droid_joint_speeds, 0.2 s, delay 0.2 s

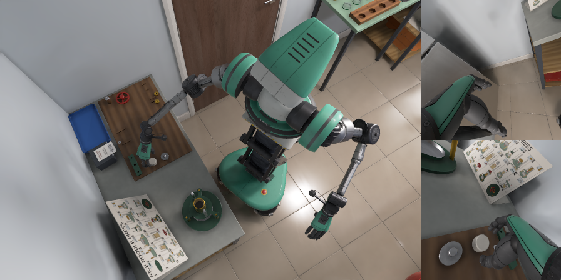R joints 20 46 -20 61 77 -47 -47, 503 -441 66, 0 -1 -100, 91 42 -1, 60, tips 15 9 124, 24 84 125, 6 84 125, -10 41 66, -22 39 60. L joints -57 25 36 126 43 -46 0, 226 441 121, -1 -1 -100, -98 -18 2, 96, tips 15 12 123, 21 -101 126, 4 -106 126, -13 -107 122, -28 -104 102. Torso joints 440. Base. Camera 629 234 1609, -26 -29 -92, -66 75 -5

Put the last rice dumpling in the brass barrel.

[0.02, -0.04, -0.01, -0.06, -0.01, 0.02, -0.04, 0.38, 0.000, 0.000, 0.000, 0.000, 0.000, 0.000, 0.000, 0.000, 0.000, 0.000, 0.000, 0.000, 0.000, 0.000, 0.000, 0.00, 0.00, 0.00, 0.00, 0.00, 0.00, 0.00, 0.00, 0.000, 0.000, 0.000, 0.000, 0.000, 0.000, 0.000, 0.000, 0.000, 0.000, 0.000, 0.000, 0.000, 0.000, 0.000, 0.000, 0.000, 0.000, 0.00]
